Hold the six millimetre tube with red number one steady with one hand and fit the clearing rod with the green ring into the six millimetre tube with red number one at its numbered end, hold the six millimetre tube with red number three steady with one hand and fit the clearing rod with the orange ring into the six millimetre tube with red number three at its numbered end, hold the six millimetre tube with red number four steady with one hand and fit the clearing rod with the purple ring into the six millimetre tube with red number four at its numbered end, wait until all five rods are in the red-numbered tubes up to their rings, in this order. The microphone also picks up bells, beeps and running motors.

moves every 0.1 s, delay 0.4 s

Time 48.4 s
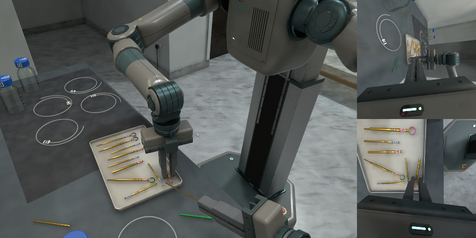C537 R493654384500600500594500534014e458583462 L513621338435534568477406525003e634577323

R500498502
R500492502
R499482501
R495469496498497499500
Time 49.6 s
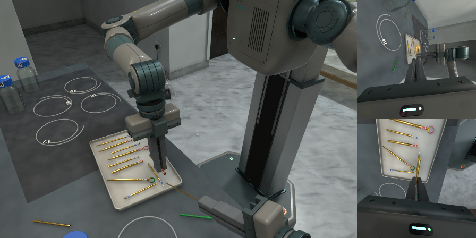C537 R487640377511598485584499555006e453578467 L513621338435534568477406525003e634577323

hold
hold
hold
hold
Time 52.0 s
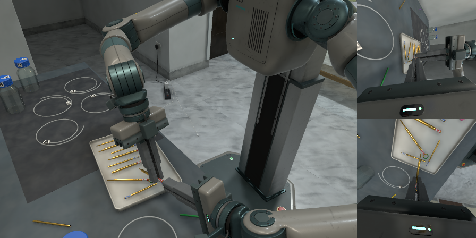C537 R487636365523594475573500569006e454579465 L493632359435534568477406525003e620593323

hold
hold
hold
hold
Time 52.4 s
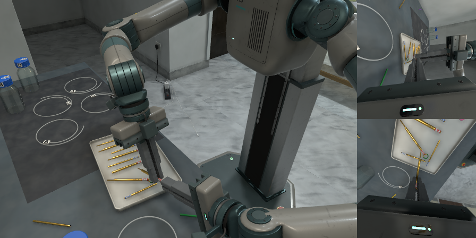C537 R487636365523594475573500569006e454579465 L492632359435534568477406525003e619594323

hold
R500499503 L501498501
R494500512 L505497497
R489502524501502501500 L510495492
R495508536508510506500 L514493488500499499500
R507515544517520512500 L515491487
R518523544522525514500 L515492487
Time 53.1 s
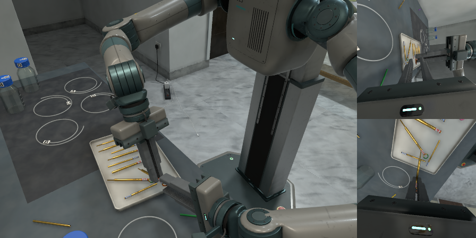C537 R487636365523594475573500569006e454579465 L492632359435533568477406525024e619594324

R522529540522524513500 L513494488
R516534527515516508500 L508496493
R509534515508508504500
R502527506 L500498502
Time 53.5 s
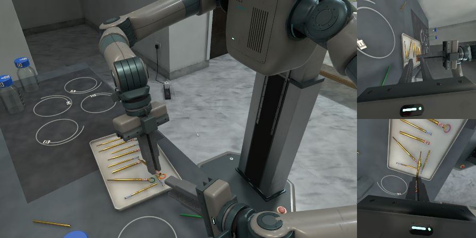C537 R485639376515597481580500560006e451579470 L496630356435534568476406524024e623591323

R500517503
R501507501
R501501501499500500514
R501499501499500500508
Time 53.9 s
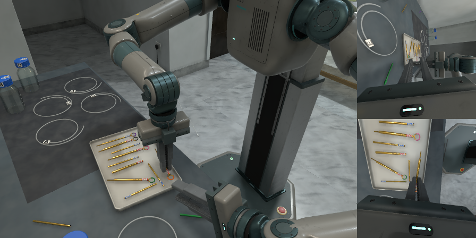C537 R491650386500600500591500541006e455580464 L500629352435534568476406524024e626589323

R500499501
hold
hold
hold
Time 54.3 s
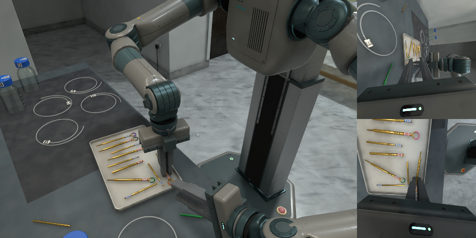C537 R491655387500600500592500540014e456583464 L500629352435534568476406524024e626588323

R501488501
R498478504500498500500
R486473514500489500500
R473477526500479500500
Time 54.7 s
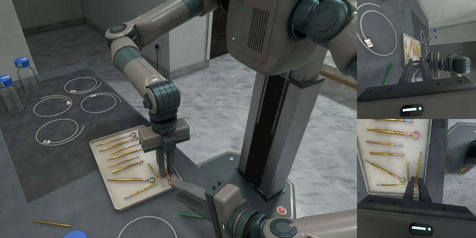C537 R491655387500600500592500540014e456583465 L500629352435534568476406524024e626588323

R464485534500467500500
R462493536500459500500
R463498535501455500500
R465499533501454500500
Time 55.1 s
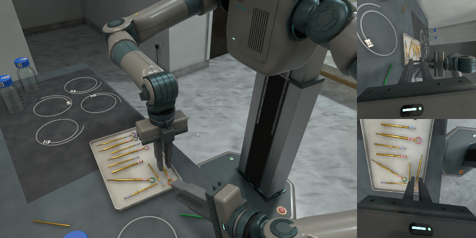C537 R488648389500600500588500547014e454579466 L500629352435534568476406524024e626588323

R467499531501454500500
R467499531500453500500
R466499532500453500500
R465499534500454500500
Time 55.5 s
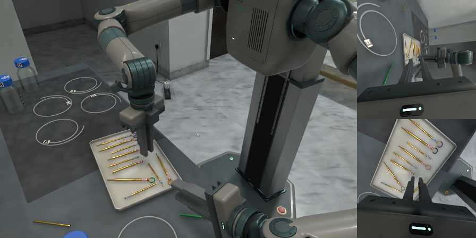C537 R475646401500600500555500584014e444574479 L499629352435534568476406524024e626589323

R462499537500455500500
R461501537500459500500
R469508530500472500500
R480515519501485501500
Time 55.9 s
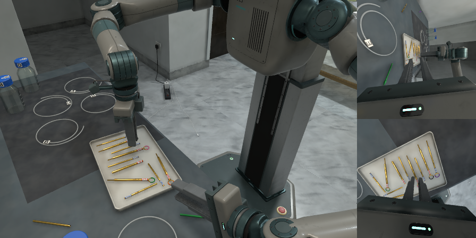C537 R462646412500600500499500600014e439571492 L500629352435534568476406524024e626588323

R492513509
hold
R500501501500500500500
hold
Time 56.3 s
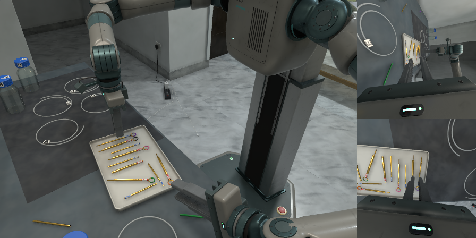C537 R449647424501600499456501590014e435569506 L500629352435534568476406524024e626588323

hold
R501505501
R501510501
R501513501
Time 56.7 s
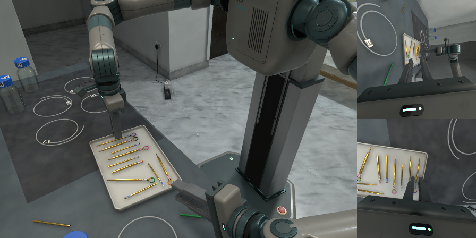C537 R448650425500600500453500589014e435570508 L500629352435534568476406524024e626588323

R500511501
hold
R501502501499500500486
hold
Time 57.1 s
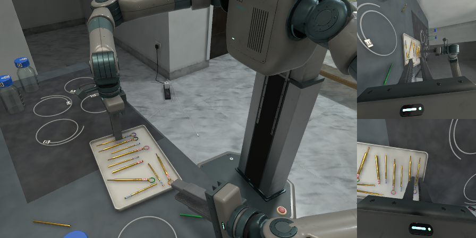C537 R448653425500600500454500589014e435572508 L500629352435534568476406524024e626588323

hold
R500499501
hold
hold
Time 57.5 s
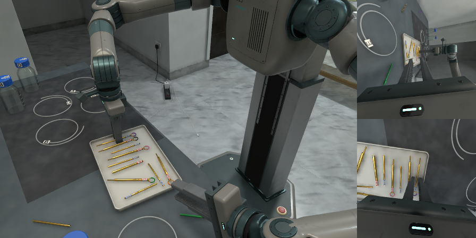C537 R448655425500600500454500589014e435573508 L500629352435534568476406524024e626588323

R500498501
R501491501
R501481500500501500500
R506469492501504499500
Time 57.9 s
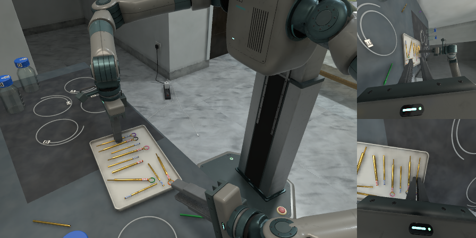C537 R448655425500600500454500589004e435574508 L500629352435534568476406524024e626588323

R512463481501509498500
R523469466502520495500
R529481456502531492500
R533490450502539489500
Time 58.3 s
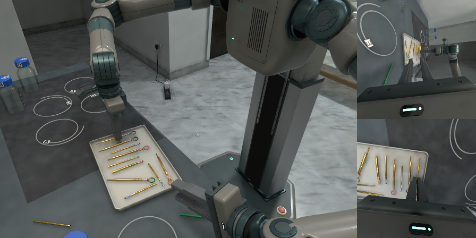C537 R448651424500600500454500589004e435572508 L499629352435534568476406524024e626588323

R533493450501543488500
R532493451498544488500
R531493451496545489500
R531493448495544489500
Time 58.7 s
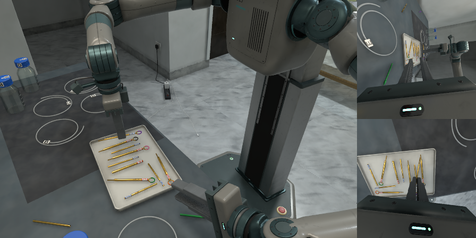C537 R456642412508600501480500598004e437568497 L500629352435534568476406524024e626588323

R532492445494543490500
R532492445494535492500
R533493448494526494500
R529495458496515497500
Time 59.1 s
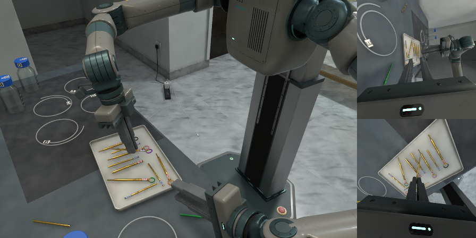C537 R468640393521598492535500594004e442572484 L500629352435534568476406524024e626588323

R523497471
R514498485
hold
hold
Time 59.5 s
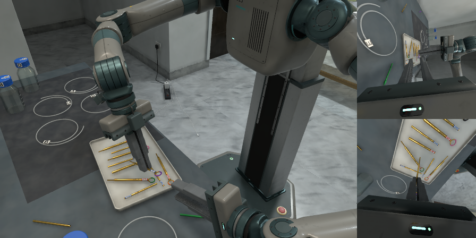C537 R480637374524594478570499572004e447575474 L500629352435534568476406524024e626588323

hold
hold
L496501506500500500497
L491503511
